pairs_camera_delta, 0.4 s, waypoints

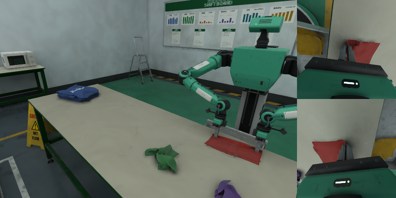R 452 241 1137, -11 96 24, 62 -12 77, 3. L 642 296 1001, -12 96 24, -61 12 -78, 6. Base. Camera 1459, 0 -93 -37

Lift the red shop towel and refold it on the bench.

R: position x=-1 y=-5 z=-2 grip=-3 | L: position x=-1 y=-5 z=-4 rotation rx=+0.2 ry=+0.0 rz=-0.1 grip=-4 | base forward=+0 left=+0 turn_left=+0.0
